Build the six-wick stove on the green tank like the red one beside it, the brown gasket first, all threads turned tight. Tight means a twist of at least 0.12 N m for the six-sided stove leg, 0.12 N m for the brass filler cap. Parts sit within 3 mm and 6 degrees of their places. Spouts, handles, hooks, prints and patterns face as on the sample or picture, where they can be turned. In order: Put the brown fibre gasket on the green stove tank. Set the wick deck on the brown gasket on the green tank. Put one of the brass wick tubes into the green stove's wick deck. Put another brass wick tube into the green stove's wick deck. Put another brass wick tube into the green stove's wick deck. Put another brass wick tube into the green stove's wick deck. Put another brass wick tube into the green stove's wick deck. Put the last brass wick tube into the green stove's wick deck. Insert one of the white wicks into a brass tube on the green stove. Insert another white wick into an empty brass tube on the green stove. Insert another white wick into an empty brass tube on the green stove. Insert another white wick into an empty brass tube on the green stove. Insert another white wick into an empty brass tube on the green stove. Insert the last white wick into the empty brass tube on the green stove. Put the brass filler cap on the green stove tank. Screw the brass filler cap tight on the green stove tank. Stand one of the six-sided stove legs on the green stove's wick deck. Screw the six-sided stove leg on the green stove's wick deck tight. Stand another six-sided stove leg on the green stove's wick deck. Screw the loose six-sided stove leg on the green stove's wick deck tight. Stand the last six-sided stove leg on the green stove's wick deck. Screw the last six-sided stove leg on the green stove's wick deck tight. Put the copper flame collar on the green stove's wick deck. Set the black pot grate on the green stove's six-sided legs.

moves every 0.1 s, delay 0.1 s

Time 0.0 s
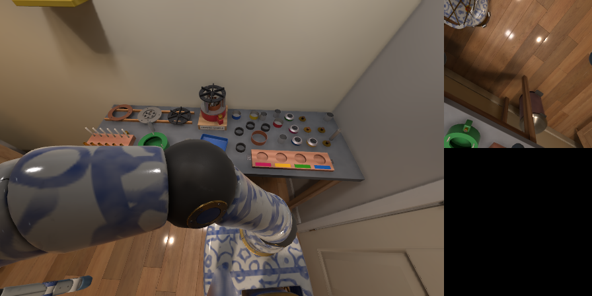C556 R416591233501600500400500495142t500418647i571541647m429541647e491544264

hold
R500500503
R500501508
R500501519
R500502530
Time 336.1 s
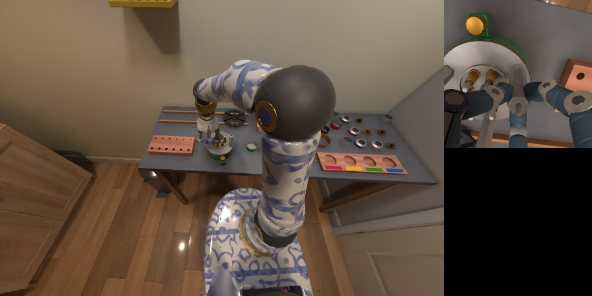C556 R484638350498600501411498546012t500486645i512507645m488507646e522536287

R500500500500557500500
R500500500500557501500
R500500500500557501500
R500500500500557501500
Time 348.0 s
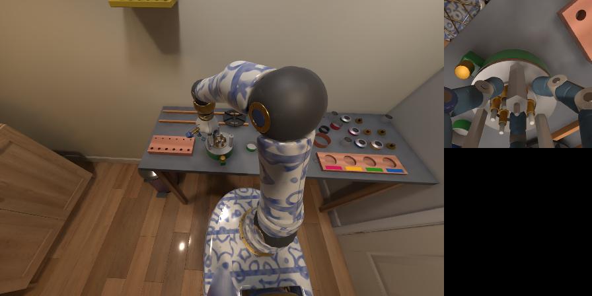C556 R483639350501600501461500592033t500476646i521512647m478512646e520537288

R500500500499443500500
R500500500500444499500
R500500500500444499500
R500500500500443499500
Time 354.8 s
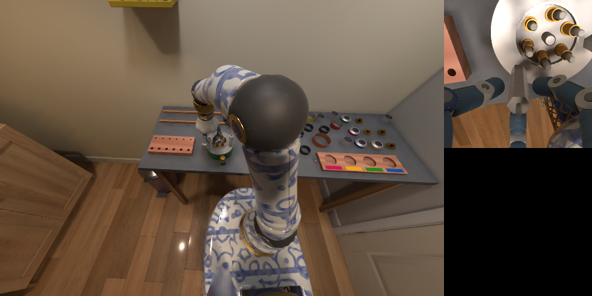C556 R483639350500600500574500433033t500476646i521513647m479512646e513537284

R501500500500486500500
R501499500500474500500
R500499500500461500500
R500500500500451499500
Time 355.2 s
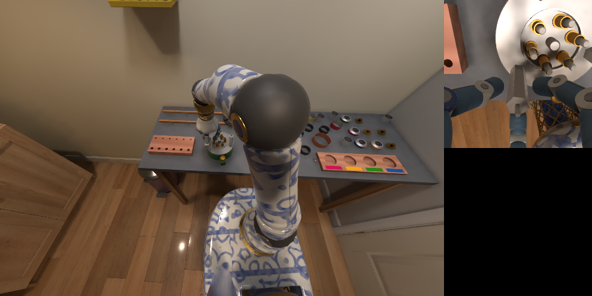C556 R484639350500600500586500450033t500475646i521513647m479512646e514537284

R500500500500445499500
R500500500500444500500
R500500500500444500500
R500500500500443500500
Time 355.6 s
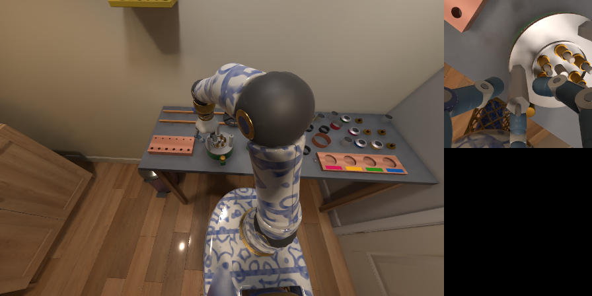C556 R484639350500600500597499523033t500475646i521513647m479512646e516537285

R500499500500443500500
R500499500500443499500
R500500500500444499500
R500500500500444500500
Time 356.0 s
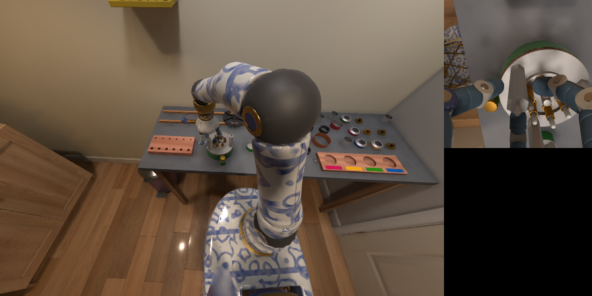C556 R484638350501600501549499587033t500475646i521513647m479512646e518537286

R501500500500444500500
R501499500500443499500
R500500500500443499500
R500500500500443499500
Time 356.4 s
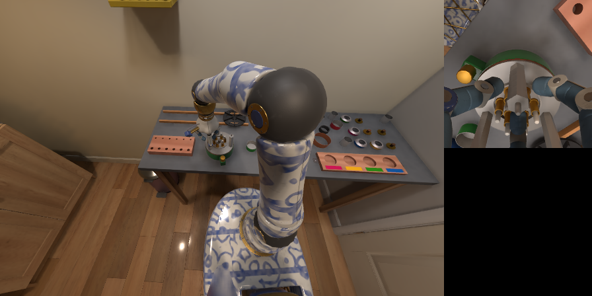C556 R484639350500600501470499595033t500475646i521513647m479512646e520537287

R500500500500444499500
R500499500499444500500
R500500500499444500500
R500500500500443499500
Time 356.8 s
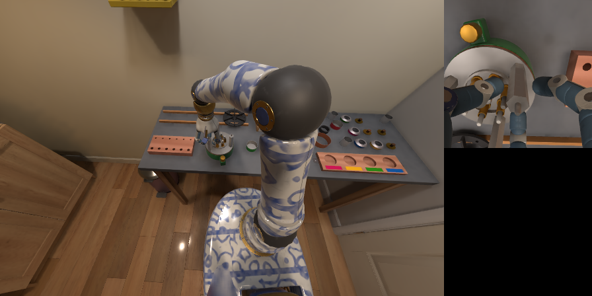C556 R484638350500600500410500543033t500475646i521513647m479512646e521537288

R500500500500443499500
R500500500500443499500
R500500500500444500500
R500500500500444500500
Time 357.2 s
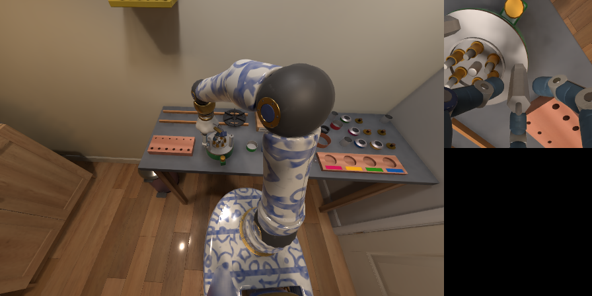C556 R484639350501600500408501462033t500475646i521513647m479512646e523537290

R500500500500447499500t500505500i496497500m504497500
R500500500500454499500t500510500m508495500
R500500500500466500500t500504500i495497500m504498500
R500499500500480500500t500505500i495497500m504498500
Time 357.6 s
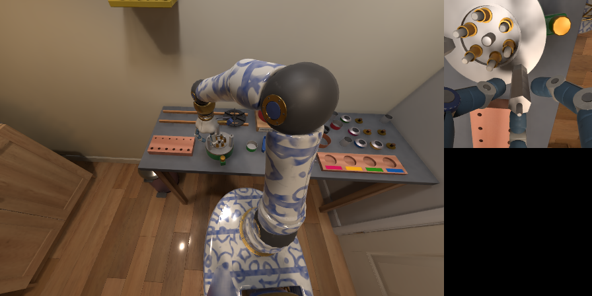C556 R484639350501600501459501409026t500480646i519511647m482511646e525537291

R500499500500491500500i495497500m503498500
R500500500500496500500t500508497i491495495m509495496
R500500500500500500500t500517491i479488486m521488486
R500500500500505500500t500519489i477487483m524486483
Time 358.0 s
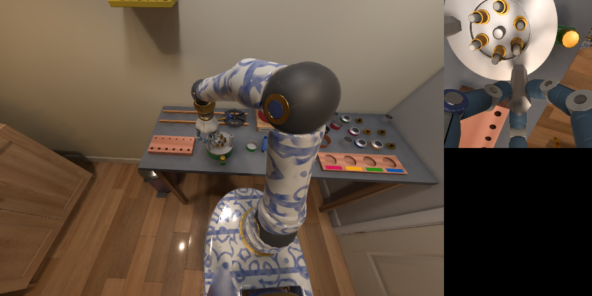C556 R483638350500600501478501402016t500485646i515508647m486508646e525537291

R500499500500514500500t500511494i485492491m515491491
R500499500500527500500t500510495
R500499500500539500500t500511495i484491491m516491491
R500499500500549501500t500513493i482490489m518489489
